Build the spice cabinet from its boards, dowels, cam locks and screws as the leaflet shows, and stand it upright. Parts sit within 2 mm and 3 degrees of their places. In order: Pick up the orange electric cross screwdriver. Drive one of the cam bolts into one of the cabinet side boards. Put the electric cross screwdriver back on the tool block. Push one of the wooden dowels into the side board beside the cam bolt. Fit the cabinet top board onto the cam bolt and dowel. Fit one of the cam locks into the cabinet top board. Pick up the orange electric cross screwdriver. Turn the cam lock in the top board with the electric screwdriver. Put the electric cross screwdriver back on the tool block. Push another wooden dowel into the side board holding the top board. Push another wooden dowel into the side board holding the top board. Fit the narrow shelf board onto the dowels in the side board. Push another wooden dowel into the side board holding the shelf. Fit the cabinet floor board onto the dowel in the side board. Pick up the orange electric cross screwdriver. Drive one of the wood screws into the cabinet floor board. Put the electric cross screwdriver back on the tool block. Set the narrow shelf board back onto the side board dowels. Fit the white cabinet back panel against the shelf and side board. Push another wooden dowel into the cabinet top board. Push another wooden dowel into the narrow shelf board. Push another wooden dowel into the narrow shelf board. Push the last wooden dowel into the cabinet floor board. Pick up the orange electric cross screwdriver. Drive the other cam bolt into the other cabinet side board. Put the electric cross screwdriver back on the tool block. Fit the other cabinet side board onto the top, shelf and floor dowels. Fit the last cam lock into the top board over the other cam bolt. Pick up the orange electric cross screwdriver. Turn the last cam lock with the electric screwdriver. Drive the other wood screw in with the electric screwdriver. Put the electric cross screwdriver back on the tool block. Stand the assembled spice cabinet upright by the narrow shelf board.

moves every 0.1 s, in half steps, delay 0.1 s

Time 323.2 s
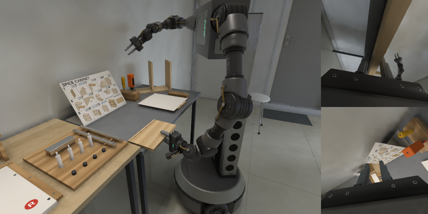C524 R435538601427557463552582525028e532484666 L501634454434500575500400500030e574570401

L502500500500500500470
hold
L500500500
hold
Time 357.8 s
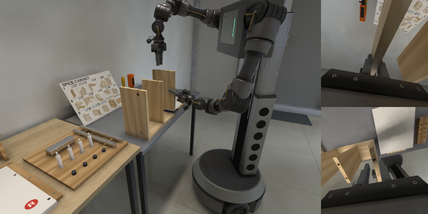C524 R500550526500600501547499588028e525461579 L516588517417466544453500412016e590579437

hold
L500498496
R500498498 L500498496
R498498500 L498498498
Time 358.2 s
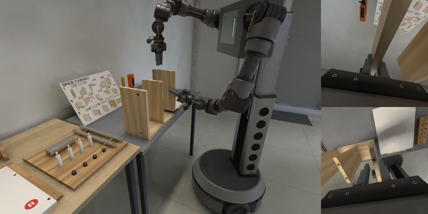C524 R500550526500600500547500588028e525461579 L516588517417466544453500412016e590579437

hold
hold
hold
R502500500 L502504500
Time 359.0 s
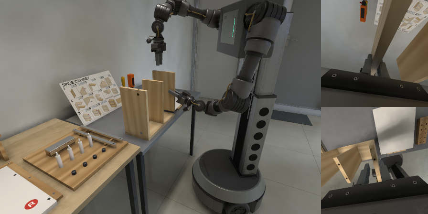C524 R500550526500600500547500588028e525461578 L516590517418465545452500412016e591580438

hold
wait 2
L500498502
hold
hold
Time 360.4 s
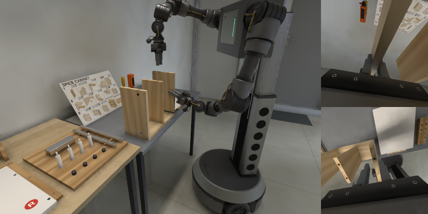C524 R500550526500600500547500588028e525461579 L516591517418465545452500412016e591580439

L500510502
hold
hold
hold
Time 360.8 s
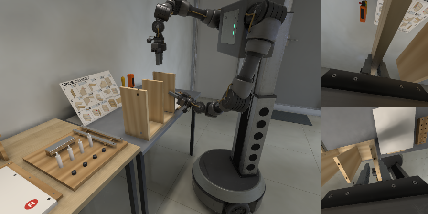C524 R500550525500600500547500588028e525461578 L516592517418464544453500412016e592580441

R498542500 L500504500
R498584500500502500500
R500606502
R498604502
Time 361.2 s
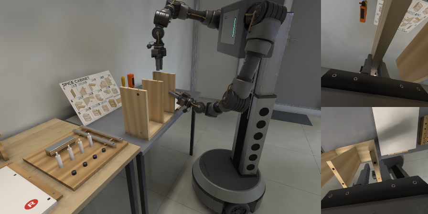C524 R500561526500600500548500588028e523467578 L516592517418464544453500412016e592580441

R500600500
R500600500
R500578500 L500506502
R500554500e498534494 L500510502
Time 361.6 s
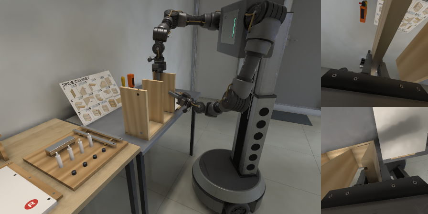C524 R500580526500600500548499588028e521482576 L516592517418464544453500412016e592580441

R500534500e498518496 L500512502
R502534502e498518494 L500508502
R502536500 L500506500
R502540502 L500506500
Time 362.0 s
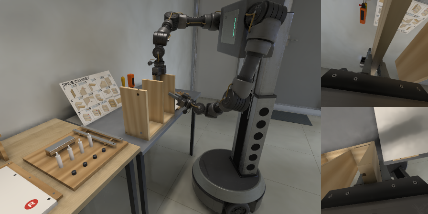C524 R500586526499600500548501588028e521486575 L516594517418464544453500412016e593581443

R502544502 L500508502
R504546502 L500506502
R504546502 L500506502
hold
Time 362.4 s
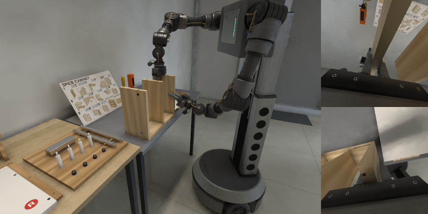C524 R499586526499600499548501588028e521487575 L516595517418464544453500412016e593581444

L500506500
hold
R504540502 L502506500498500498524
R504504502 L502504500500500500500
R504464500 L506502498
R502420498 L525506486
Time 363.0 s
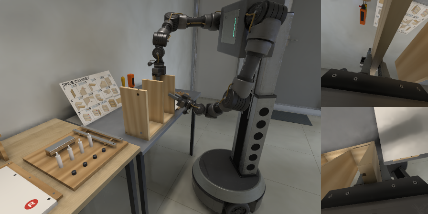C524 R500586526500600500547500588028e521487575 L516596518418464544453500412026e593581444

R502392500 L552516472
R506392502 L570524467
R502400500 L564520467496500500500
R498440500 L533486479474496500500
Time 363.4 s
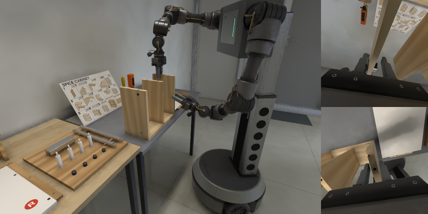C524 R500568526500600500548500588028e522474578 L525599513418464544453500412040e600582439

R498480500 L505446492450494500500
R498500500 L492422497434494499500
L494412498426498500500
L498404500420504502500
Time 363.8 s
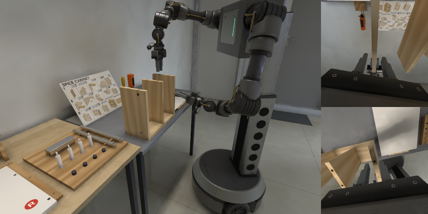C524 R500560526500600500548500588028e523469578 L528590510416479550456474414040e595576422

L498398500418508504500
L489406493420514506500
L472414480420520506500
L460434469426522506500
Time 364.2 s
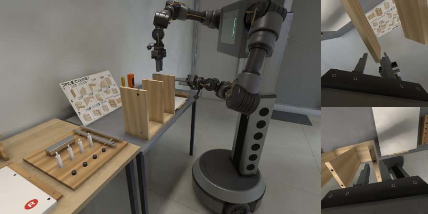C524 R500560526500600500548500588028e523469578 L527571509418509557454431444040e583565408

L453454461438524505500e418386428
Re502494500 L451468460446524504500e426364421
L451474458450524504500e428342429
L453476457452524504500e432334447
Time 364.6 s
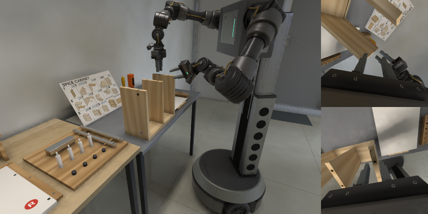C524 R500560526500600500548500588028e523469578 L519560502427533560452413490040e567544394

L452480455454524503500
L448478452458524501500
L438468445464524499500
L431450439474518498500
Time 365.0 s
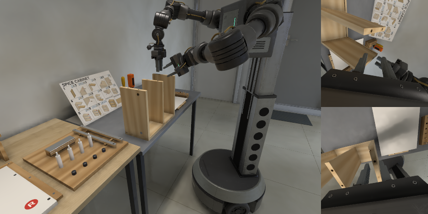C524 R500560526500600500548500588028e523468578 L509554493435549558457413526040e555512386

L433430443486508497500
L442414450
L447406456
L457422467
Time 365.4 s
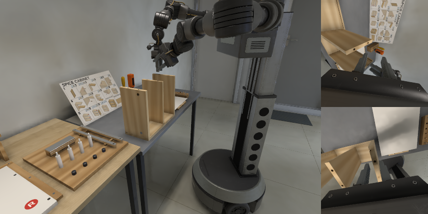C524 R500560525500600500548500588028e523468578 L495541482440557557459418539040e555492382

L477458484
hold
L500500500
hold
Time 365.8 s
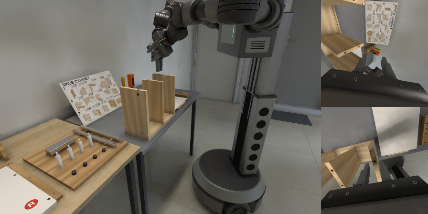C524 R500560526500600500548500588028e523468578 L489530477440557557459418539040e557486381

hold
hold
R500500504 L500502502
L500504502
hold
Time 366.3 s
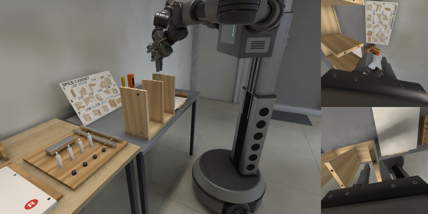C524 R500560526500600500548500588028e523468578 L489530477440557556459418539040e557486381

hold
hold
R502496500 L500496500e498488502
R502486502e500486502 L500484502e500478500
R500468502e500468502 L500466502e500466500
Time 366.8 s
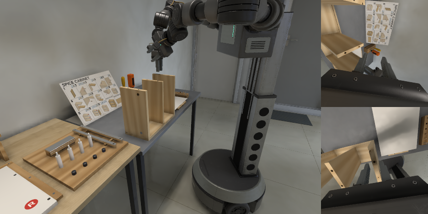C524 R500560526500600500548500588028e523468578 L489531477440557556459418539040e557485381

R500452500e500454502 L502452502e500456500
R500444500e502448502 L502444500e500448500
R500448500e502452502 L500446500e500450500
R500458500e500458502 L500458500e500458500
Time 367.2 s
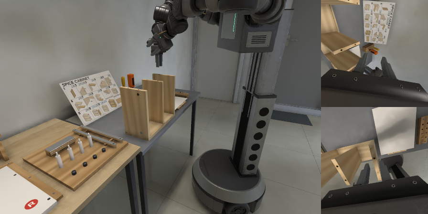C524 R500551526500600500548500588028e523460579 L489522478440557557459418539040e557477381

R500460500e500460500 L500462500e500460500
R500460500e500460500 L500462500e500460500
R500468500e498466500 L500468500e500466500
Re498480500 Le500480500
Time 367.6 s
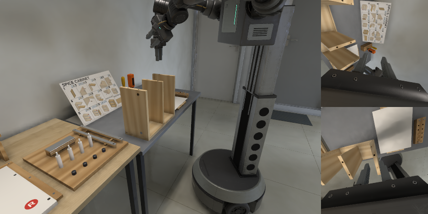C524 R500542526500600500548500588028e523451579 L489513477440557557459418539040e557468381

hold
hold
hold
hold
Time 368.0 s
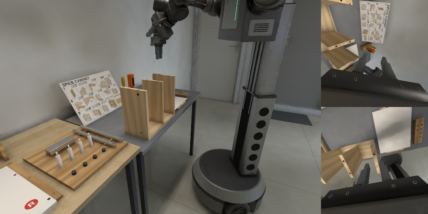C524 R500541526500600500548500588028e523448578 L489511477440557556459418539040e557465381

hold
B508500500
B521500500
B536500500
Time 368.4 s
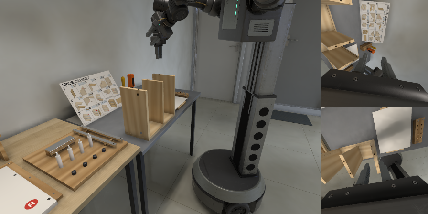C524 R500540526500600500548500588028e522448578 L489511477440557557459418539040e556465381

B547500500
B554500500
B556500501
B553500501
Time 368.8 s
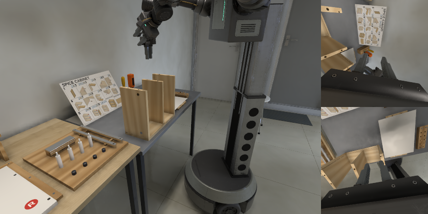C524 R480541525500600500548500588028e503448578 L470511477440557556459418539040e537465381

B545500500
B535500500
B521500500
hold
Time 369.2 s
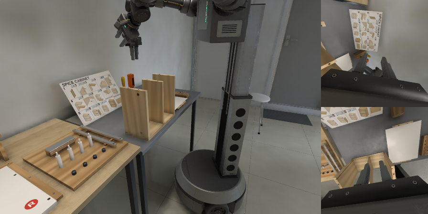C524 R460541525500600500548500588028e484448577 L450511476440557556459418539040e518465380

hold
hold
hold
hold
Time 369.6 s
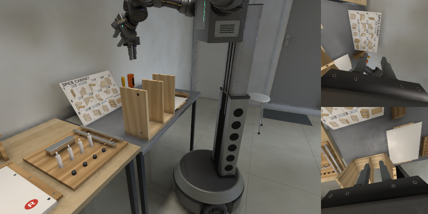C524 R460540525500600500548500588028e482448577 L449511476440557556459418539040e516465380

hold
hold
hold
hold
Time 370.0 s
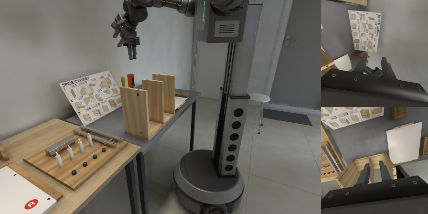C524 R459541525500600500548500588028e482448577 L448511476440557556459418539040e516465380

hold
R489518539500500500537
R474538578
R470548603
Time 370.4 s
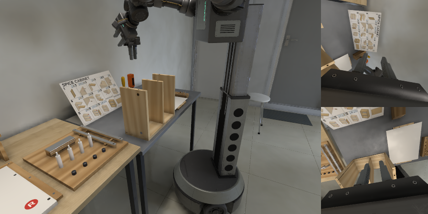C524 R459541527500600500547500588028e482449579 L449511476440557556459418539040e516465380

R472546602
R474546602
R473544598
R473542596500498500500e509518566
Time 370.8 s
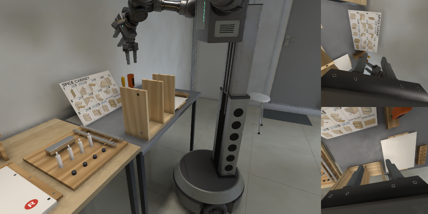C524 R453551548500600500548500588065e482455595 L449511477440557556459418539040e516465380

R471544596
R471544598
R472546600
R471546598
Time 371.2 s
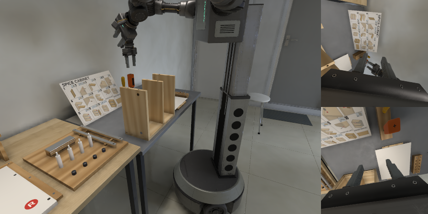C524 R447560568501600500547500588065e483460607 L449511476440557556459418539040e516465380

R471544598e511538545
R473544596e511542541
R475542592e511546535
R482536558e507540517
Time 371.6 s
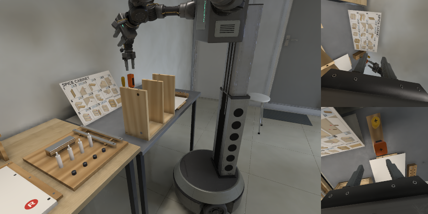C524 R441570589501600500547500588065e486468616 L449511476440557556459418539040e516465380

R494528523e502530506
hold
hold
R500498498
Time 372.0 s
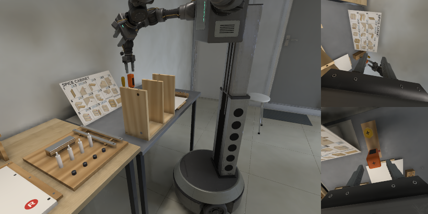C524 R439576596501600500547500588065e487474619 L449511477440557556459418539040e516465380

hold
R500506502
R500528500
R500554498
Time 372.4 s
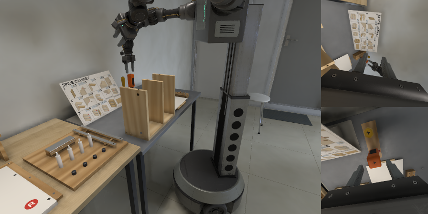C524 R439576596500600500547500588065e487474618 L449511476440557556459418539040e516465380

R502566498500498500500
R500568498
R500568500
R500564500
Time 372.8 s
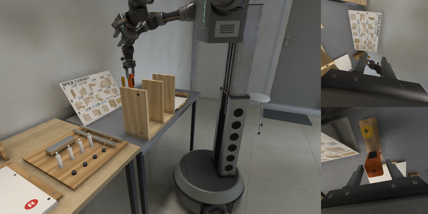C524 R439588596501600500546500589065e486483615 L449511476440557556459418539040e516465380

R500540502
R500514500
hold
R502500500500500502460
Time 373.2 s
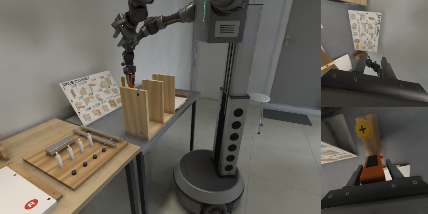C524 R439597596500600500546500589065e486490611 L449511476440557556459418539040e516465380

R500500500500500500460
R500500500500500500460
R500500500500500500460
R500500500498500500490
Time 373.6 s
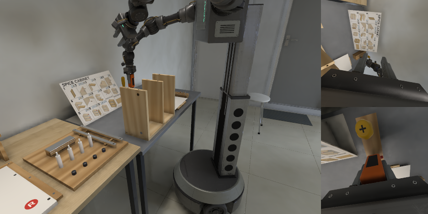C524 R439597596500600500546500589042e486490611 L449511476440557556459418539040e516465380

R500500500498500500490
R500496500500500500490
R500474498
R500448500
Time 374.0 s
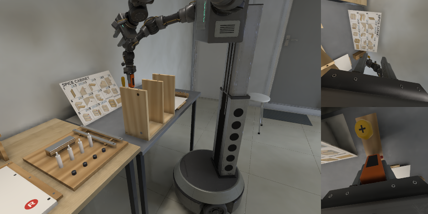C524 R439597596500600500546500589042e486490612 L449511476440557556459418539040e516465380

R500432500
R502428500
R502430498
R500436500
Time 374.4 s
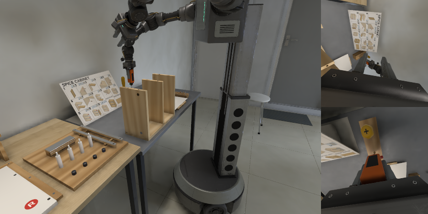C524 R439586596500600500546500589042e486482616 L449511476440557556459418539040e516465380

R500462500
R500484500
hold
hold
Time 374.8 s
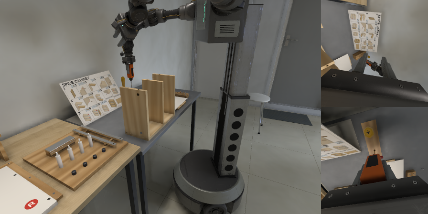C524 R439577596500600500546500589042e487476618 L449511476440557556459418539040e516465380

R535474507500510500500e515474539 Le500500498
R569456517500522500500e534460576 Le498500500
R596460525500528502500e547466595
R608484528500528500500e553488588 Le498502500
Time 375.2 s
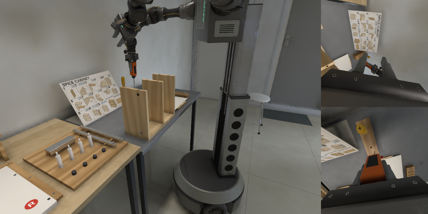C524 R447572598500600500555500584042e490472626 L448511476440557556459418539040e516465380

R613494530498528498500e557498586
R608498528498528498500e556498576
R608500526500528498500
R610498526500528498500
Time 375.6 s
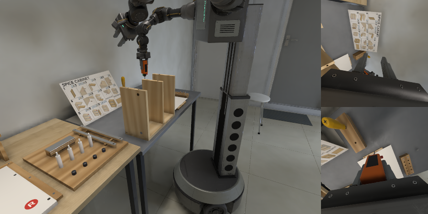C524 R470571604499600499570501571042e502470643 L449511477440557556459418539040e516466380

R612498528500526498500
R614498527500526500500
R610500528500528500500
R608500528500528498500e564502547
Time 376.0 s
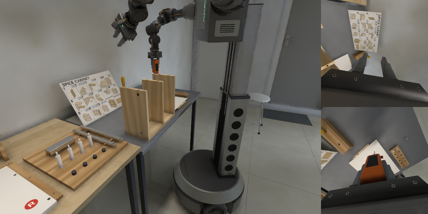C524 R493571609499600500583501556042e515472656 L449511476440557556459418539040e516465380

R608502528500528498500
R604510524500526498500
R588540519500526498500
R563568515500526500500
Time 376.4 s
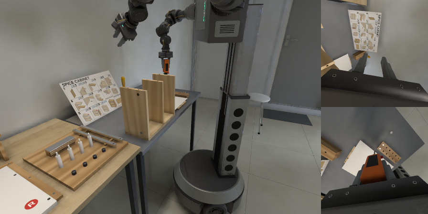C524 R514573615499600500592501539042e529474666 L449511476440557556459418539040e516466380

R533566510500518500500e523546506
R510544503
R500520500
hold
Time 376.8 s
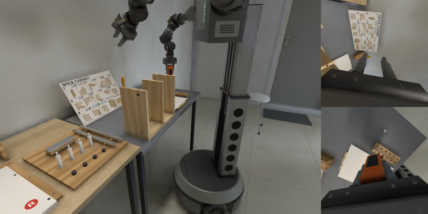C524 R521585617500600500596500529042e534482667 L449511477440557556459418539040e516466380

hold
hold
R500506500 L537524489493506515505
R500514498 L573548478488512527500
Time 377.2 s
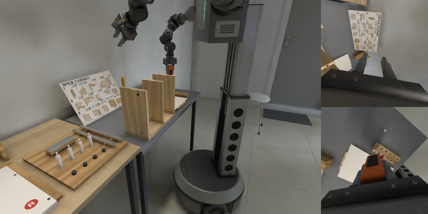C524 R521586617499600500596501529042e534483667 L449511476440556556460417540040e516466380

R502516496 L594562469484514533500
R504512496500500500500 L596560469485514535500e585570451
R502512498 L596562471483514535500
R502512500 L592562475483512535500
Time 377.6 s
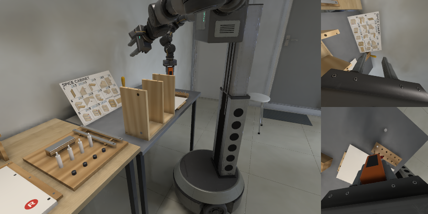C524 R521589616500600500596500529042e533484667 L468523471433548557484416552045e530478371

L587564479483510535500
L581570482480510534500
R498496502 L571578489480508534500
R498484502 L564588495481508536500
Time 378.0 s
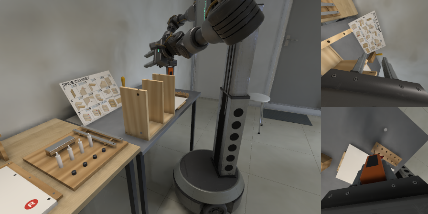C524 R521590616500600499596501529042e533485667 L486537466427539556508423564045e549494365

R498468500 L558594500481506538500e546596527
R500456500 L560596499479504538500e541590533
R502452500 L560596501477504536500
R498450498 L560598503477504534500
